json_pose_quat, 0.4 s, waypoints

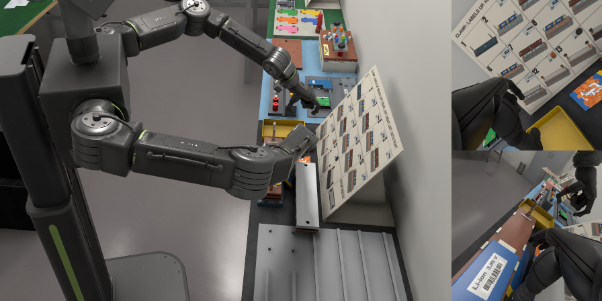R 551 -4 42, -12 3 -99, 34 94 -1, 81, tips 12 -16 101, 18 94 101, 3 95 102, -11 95 99, -24 94 82. L 660 175 98, 0 0 -100, -96 29 0, 35, tips 13 -7 94, 13 -72 95, 5 -36 62, -8 -33 55, -18 -33 50. Base. Camera 205 -932 899, 14 76 -63, 98 -18 -1
{"right": {"position": [0.551, -0.004, 0.042], "rotation": [0.060, -0.170, -0.984, -0.006], "gripper": 0.081, "thumb": [0.012, -0.016, 0.101], "index": [0.018, 0.094, 0.101], "middle": [0.003, 0.095, 0.102], "ring": [-0.011, 0.095, 0.099], "little": [-0.024, 0.094, 0.082]}, "left": {"position": [0.660, 0.175, 0.098], "rotation": [0.000, 0.594, -0.804, -0.002], "gripper": 0.035, "thumb": [0.013, -0.007, 0.094], "index": [0.013, -0.072, 0.095], "middle": [0.005, -0.036, 0.062], "ring": [-0.008, -0.033, 0.055], "little": [-0.018, -0.033, 0.050]}, "base": [0.000, 0.000, 0.000]}

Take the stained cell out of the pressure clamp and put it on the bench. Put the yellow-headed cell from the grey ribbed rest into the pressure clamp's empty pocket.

{"right": {"position": [0.550, -0.002, 0.035], "rotation": [0.063, -0.168, -0.984, -0.007], "gripper": 0.080, "thumb": [0.012, -0.015, 0.100], "middle": [0.003, 0.094, 0.102]}, "left": {"position": [0.660, 0.176, 0.098], "rotation": [0.003, 0.594, -0.804, -0.004], "middle": [0.005, -0.036, 0.063], "little": [-0.018, -0.033, 0.049]}}
